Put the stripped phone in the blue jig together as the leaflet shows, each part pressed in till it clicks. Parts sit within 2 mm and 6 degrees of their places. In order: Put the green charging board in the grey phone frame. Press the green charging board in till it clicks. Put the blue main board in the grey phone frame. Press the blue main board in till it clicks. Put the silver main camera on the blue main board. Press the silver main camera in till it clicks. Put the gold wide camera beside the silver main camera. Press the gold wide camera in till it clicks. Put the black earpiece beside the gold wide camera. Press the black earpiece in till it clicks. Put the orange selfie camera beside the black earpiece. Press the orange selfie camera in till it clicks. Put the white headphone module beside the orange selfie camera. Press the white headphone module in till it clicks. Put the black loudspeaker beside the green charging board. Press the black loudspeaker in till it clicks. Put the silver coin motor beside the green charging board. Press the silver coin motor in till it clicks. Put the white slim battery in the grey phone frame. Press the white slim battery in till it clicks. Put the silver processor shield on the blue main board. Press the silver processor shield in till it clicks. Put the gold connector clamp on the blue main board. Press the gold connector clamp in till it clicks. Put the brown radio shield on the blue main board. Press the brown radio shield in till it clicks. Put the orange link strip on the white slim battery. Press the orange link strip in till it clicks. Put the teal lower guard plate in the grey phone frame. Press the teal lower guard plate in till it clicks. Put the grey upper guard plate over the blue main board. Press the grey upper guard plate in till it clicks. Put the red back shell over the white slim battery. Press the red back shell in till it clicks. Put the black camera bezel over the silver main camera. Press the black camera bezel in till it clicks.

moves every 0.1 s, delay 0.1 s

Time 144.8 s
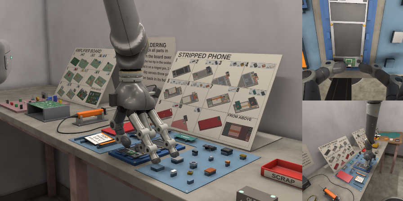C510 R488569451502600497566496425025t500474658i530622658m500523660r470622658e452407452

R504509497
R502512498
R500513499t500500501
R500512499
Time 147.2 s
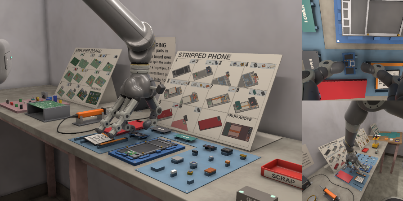C510 R490569494498600498423497437034t500470658i530624657m500528661r470624657e418434484

hold
R500500499
hold
hold
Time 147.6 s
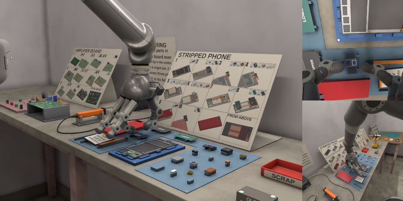C510 R490569495498600498421497438034t500470658i530624657m500528661r470624657e418434484

hold
hold
R501500499
hold
hold
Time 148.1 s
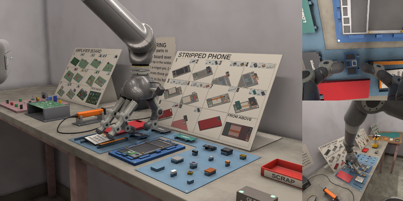C510 R490569494498600499422497438034t500470658i530624657m500528661r470624657e419434484

hold
R499501504500491500500
R498503507500484500500m500499499
R499505505500489500500t500501500i500498501m500497499r500498501
R499507501t500502500i500500499m500498500r500500499
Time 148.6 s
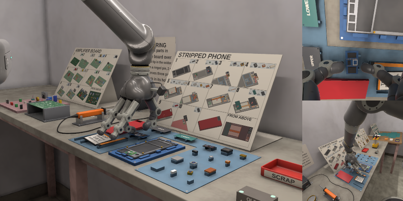C510 R490570496498600498430497429034t500470658i530624657m500528660r470624657e419434484

R500507500t500501500i500499500m500498500r500499500
R500505500t500503500i500502498m500497500r500502498
R500503500t500504500m500495500
Rt500504500m500495500
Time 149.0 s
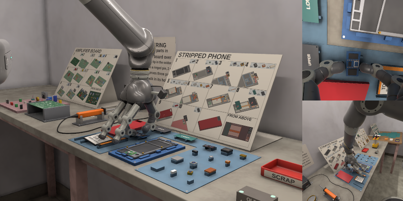C510 R490573496498600498432497427030t500471658i530623658m500525660r470623658e420436484

Rt500504500m500495500
Rt500504500m500495500
Rt500499500m500499500
Rt500499499i500498502m500498499r500498502
Ri500497503m500498498r500497503
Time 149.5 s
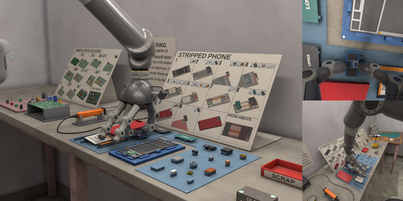C510 R490573496498600498432497427022t500475659i530624657m500521661r470624657e420436484

Rt500502499i500496504m500497499r500496504
Ri500495504r500495504
Ri500494505r500494505
R500499499
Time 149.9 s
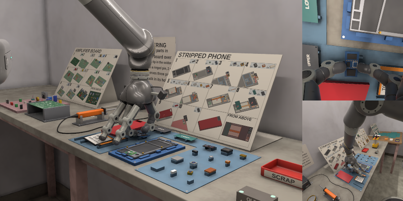C510 R490573496498600498432497427022t500474658i530621660m500520660r470621660e420436484

R500495499
R501492498
R508490488500501500500
R517490475500503500500
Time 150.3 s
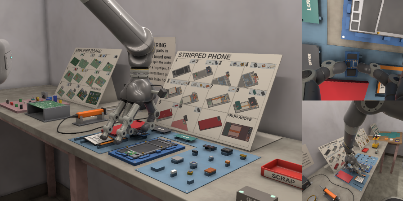C510 R490571496498600498432497427022t500475658i530616664m500520661r470616664e420434484

R526493462500504500500
R529497456500504500500
R526503460500504501500
R520506469500503500500
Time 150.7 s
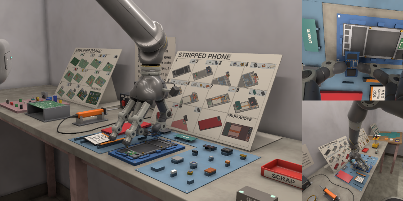C510 R500568481498600498428497430022t500475658i530616664m500520661r470616664e429431480

R510505483
hold
R500500500
hold
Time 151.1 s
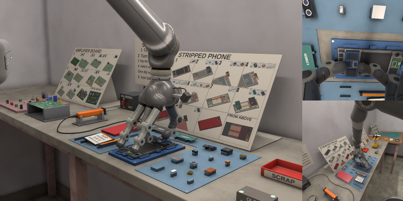C510 R505570472498600499427497432022t500475658i530616664m500520661r470616664e436431478

hold
R500502499e499504502
R500504499500501500500
R500504499
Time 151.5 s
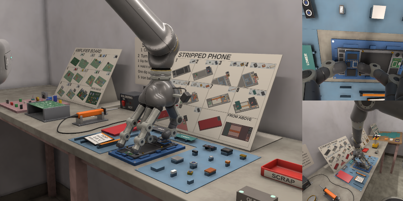C510 R505570472498600498427497432022t500475658i530616664m500520661r470616664e436432479

Rt500501500
R499501499m500499500
Rt500499500m500501500
R500500500t500498500m500503500
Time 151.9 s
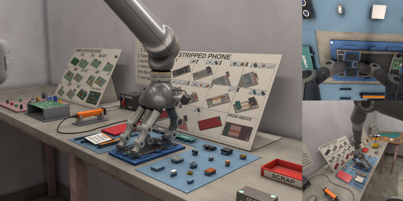C510 R505572472498600498426497433022t500475658i530616664m500520661r470616664e436433479

Rt500496500m500504500
Rt500496500m500504500
Rt500499500i500503498m500504500r500503498
Ri500506495r500506495
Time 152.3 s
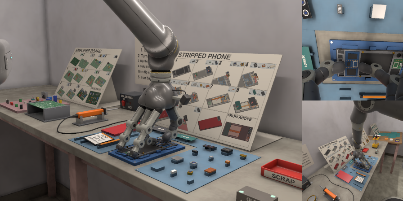C510 R505572472498600498426497433028t500472658i530616664m500523661r470616664e436433479

R500500500i500506495r500506495
Ri500505496r500505496
R500499500r500504497
R500495500i500502498m500500499
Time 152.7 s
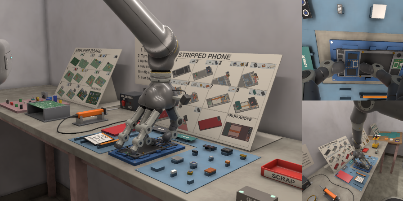C510 R505572472498600498426497433031t500472658i530623659m500526661r470623659e436433479

R498491498500500501500
R491493492497500503500i500502498
R484498487495500506500i500504497
R488504490496500504500
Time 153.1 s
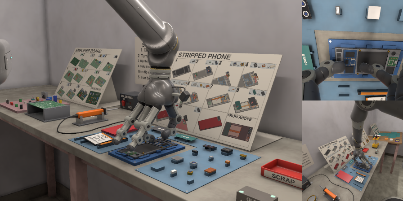C510 R503569470496600497426495433030t500472658i530622660m500526660r470624657e435431479

R497509496i500502498
R500512499
R500513499
R499513499
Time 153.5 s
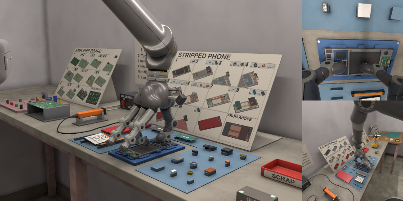C510 R500571468493600494426491433029t500474656i530625657m500526660r470624657e435433480

R498511498499500502500t500497504
Rt500496505
Rt500495506
R497507497t500498506m500496500
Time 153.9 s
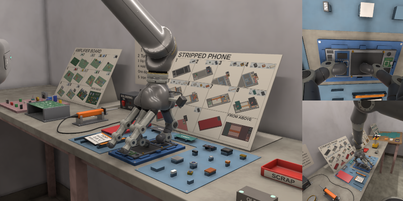C510 R501572468494600495426492433027t500475653i530625657m500526660r470624657e436433480

R497498497t500500505m500495500
R499488496t500501504
R508485487499500501500t500504501m500495500
R518487476501500499500t500505500m500497500
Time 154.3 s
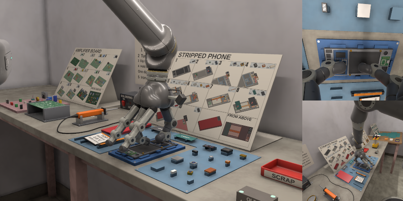C510 R500570467493600494426490433024t500475658i530625657m500522660r470624657e435432479

R528492463502500498500t500501499i500498502r500498501
R534495456503500497500t500502500i500500499r500500499
R535498453503500497500t500500499i500498501m500498499r500499501
R534502453503500497500i500496503r500497503
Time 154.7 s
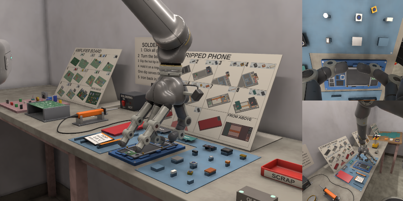C510 R511566453496600497426495433018t500478658i530624658m500519660r470623658e446427472

R529506461502500497500i500501500m500499500r500501500
R521508471501500498500t500501500i500499502m500499500r500498502
R510506485t500501501i500503498m500501501r500503497
R503502496500500499500
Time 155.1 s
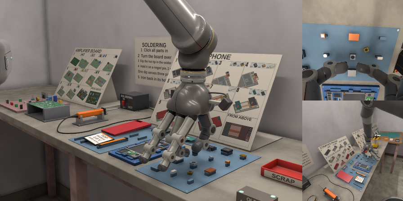C510 R524568435499600500426499432016t500478657i530624658m500518659r470623658e461428463

Rr500502498
hold
hold
hold
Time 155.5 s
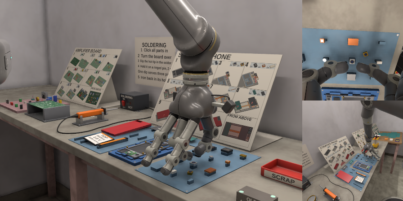C510 R524568434500600500426500432016t500479658i530624658m500518660r470625657e461429463

R500505500t500502499i500500499m500498499r500499501
R500510500i500498501r500496504
R500509500i500501499r500499501
R500506500i500502499r500497503
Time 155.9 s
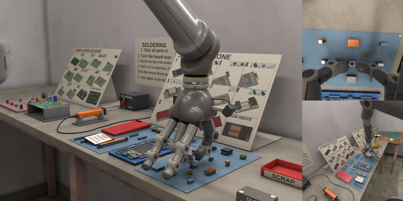C510 R525571434500600500426500433013t500480657i530619662m500517659r470623658e462430463

Ri500502498
hold
R500500501t500499501i500504497m500501501r500504497
Rt500501500i500501499m500499500r500502498
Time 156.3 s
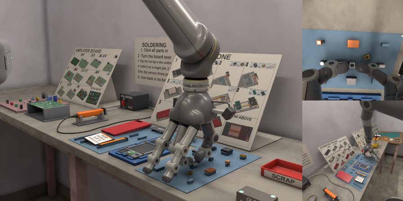C510 R525572434500600500426500433013t500481657i530621660m500516659r470621660e463431463

R500500500t500503501i500503497m500498501r500503497
Rt500505500m500496500
Rm500496500
Rt500504500m500495500
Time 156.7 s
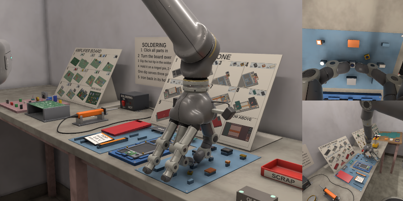C510 R525572434500600500426500432007t500483658i530624657m500514660r470621660e463431463

Rt500501500m500499500
Rt500500499i500498502m500498499r500503498
Ri500496503r500501499
Rt500501499i500496504m500497499r500499500
Ri500495504r500497502
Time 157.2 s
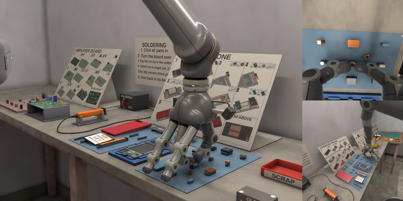C510 R525572434500600500426500433006t500484658i530623658m500513660r470622659e463431463

Ri500496504r500495504
Ri500495504
hold
Ri500499501r500498501
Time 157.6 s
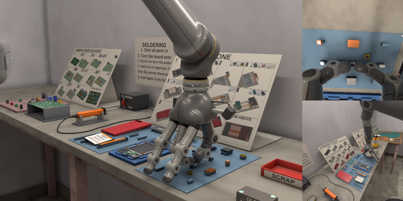C510 R525572434500600500426500432006t500484658i530618663m500513660r470618663e463431463

Ri500499500r500499501
hold
Ri500500499
R500500501i500501500
hold
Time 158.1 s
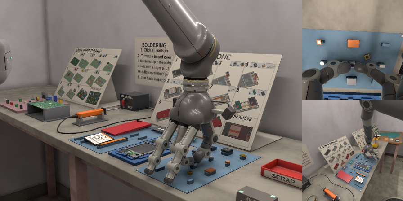C510 R525572434500600500426500433006t500484658i530615664m500513660r470616664e463431463

hold
R499496500i500501499
R499492501i500503498
R495489511
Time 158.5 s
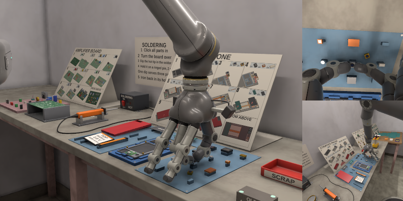C510 R524571435500600500426500432006t500484658i530616664m500513660r470616664e463431463

R489489524
R484490537e471497518
R481492546499500501500
R478496553
